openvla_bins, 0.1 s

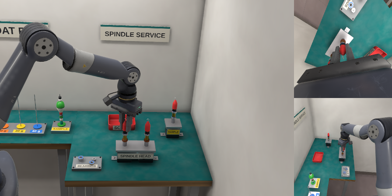R -82 110 1411, -7 88 47, -82 -32 48, 19. Base. Camera 921, 6 -88 -48

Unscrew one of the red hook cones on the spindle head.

128 128 128 131 91 108 0 128 128 128
